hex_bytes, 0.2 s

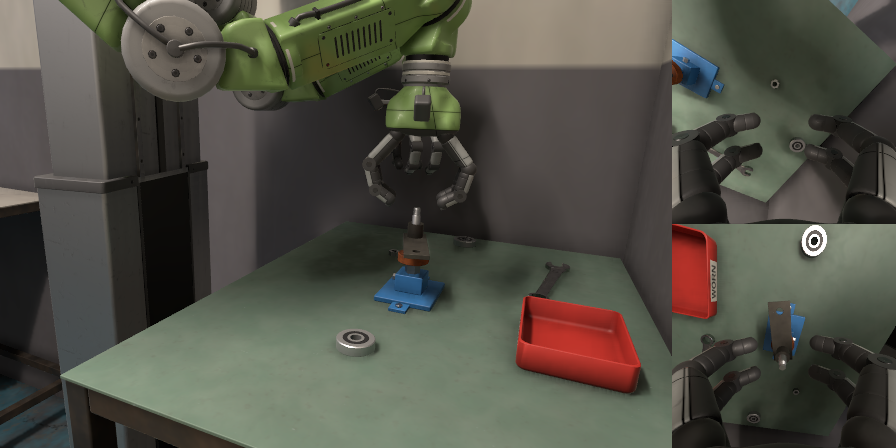R 110 120 601, 0 100 0, -99 0 17, 53, tips 18 -34 135, 18 34 135, -18 35 135, -18 -35 134. L 145 110 833, 0 100 0, -14 0 99, 47, tips 18 32 131, 18 -31 131, -18 -31 131, -18 31 131. Base. Camera 260, 1 25 97, 100 -3 0

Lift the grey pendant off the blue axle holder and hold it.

7B47E49617FD8007F394D8008008008008008008008008008008008008008008008008008009F6800800800800800800800800800800800800800800800
